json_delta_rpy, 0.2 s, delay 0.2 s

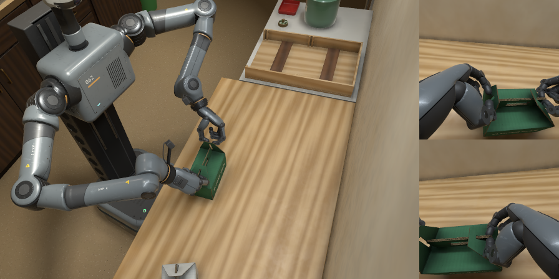R 561 -101 860, -11 62 -77, 96 -12 -24, 0, tips 17 38 107, 24 53 109, 6 45 63, -14 43 56. L 533 29 884, 14 -63 -76, -91 -39 16, 2, tips 18 -33 108, 25 -59 109, 6 -44 75, -13 -40 67. Base. Camera 1004 -581 1859, -39 50 -78, 85 52 -9

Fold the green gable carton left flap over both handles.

{"left": {"position": {"x": 1.5, "y": -7.0, "z": -2.6}}}
